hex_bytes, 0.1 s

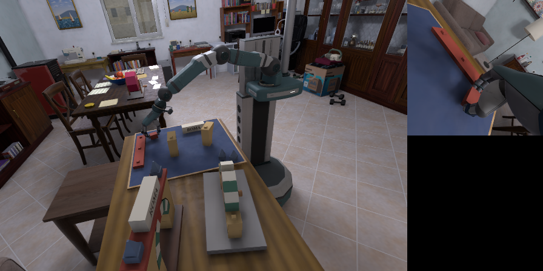R -333 549 929, -2 100 4, -91 0 -42, 35, tips 15 19 124, 21 69 125, 4 70 125. Base. Camera 589, -5 53 85, 100 9 0

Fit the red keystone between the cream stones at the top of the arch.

7ED7EB75F800800800C94800800800800800800800800800800800800
